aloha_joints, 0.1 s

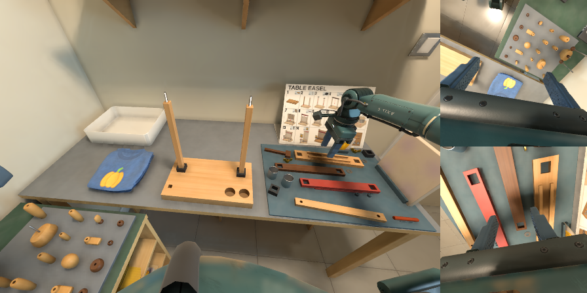R joints 85 61 -96 61 -87 80 -73, 514 -509 141, 0 0 -100, 96 -29 0, 56. L joints 125 73 -84 124 -57 115 -121, 290 300 409, 0 0 -100, 0 100 0, 110. Torso joints 399. Base. Camera 112 -14 575, 74 -13 -66, -17 -99 0
[2.180, 1.276, -1.468, 2.162, -0.999, 2.014, -2.112, 1.00, 1.492, 1.060, -1.677, 1.066, -1.522, 1.398, -1.274, 0.51, 0.399, 0.000, 0.000, 0.000]

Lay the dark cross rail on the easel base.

[2.180, 1.275, -1.468, 2.161, -0.999, 2.014, -2.112, 1.00, 1.483, 1.057, -1.678, 1.063, -1.522, 1.388, -1.275, 0.51, 0.399, 0.000, 0.000, 0.000]
